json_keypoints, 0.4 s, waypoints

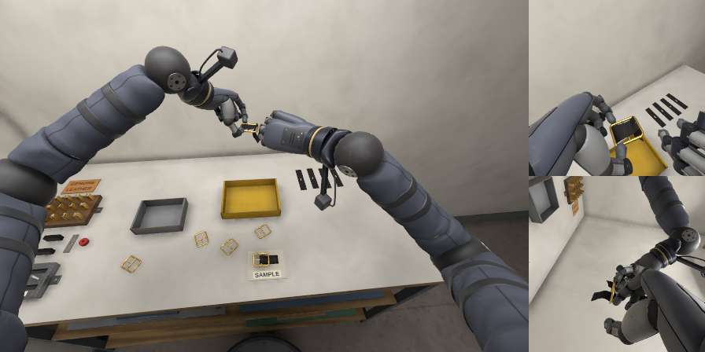R 548 -23 331, 89 12 -45, -1 97 23, 12, tips 15 28 125, 15 65 125, 6 43 75, -10 40 66, -21 39 59. L 589 52 320, -9 -43 -90, -99 14 3, 20, tips 18 -22 107, 17 -71 108, 6 -44 67, -10 -42 59, -21 -40 54. Base. Head 0 46. Camera 130 0 620, 69 0 -72, 0 -100 0
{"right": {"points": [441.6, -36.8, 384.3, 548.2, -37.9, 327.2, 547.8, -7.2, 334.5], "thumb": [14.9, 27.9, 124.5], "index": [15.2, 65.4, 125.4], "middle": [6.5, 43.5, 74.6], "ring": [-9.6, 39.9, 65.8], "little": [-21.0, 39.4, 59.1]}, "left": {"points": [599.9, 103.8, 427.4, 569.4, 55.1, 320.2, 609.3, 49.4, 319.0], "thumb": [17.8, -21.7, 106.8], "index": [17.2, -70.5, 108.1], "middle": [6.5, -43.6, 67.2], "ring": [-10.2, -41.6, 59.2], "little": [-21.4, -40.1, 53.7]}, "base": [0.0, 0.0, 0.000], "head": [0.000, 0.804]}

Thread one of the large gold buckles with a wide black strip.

{"right": {"points": [420.0, -6.9, 304.2, 539.8, -24.7, 303.2, 540.2, 7.7, 307.2], "thumb": [14.9, 28.8, 124.5], "index": [15.1, 65.6, 125.4], "middle": [6.5, 43.5, 74.7], "ring": [-9.7, 39.9, 65.6], "little": [-21.2, 39.4, 59.1]}, "left": {"points": [600.6, 104.2, 426.6, 577.4, 54.4, 319.2, 602.7, 50.8, 318.4], "thumb": [16.8, -24.2, 105.8], "index": [18.1, -65.5, 106.9], "middle": [6.5, -44.6, 66.4], "ring": [-10.4, -41.7, 58.4], "little": [-20.9, -40.0, 53.7]}, "base": [-0.1, 0.0, 0.000], "head": [0.001, 0.798]}
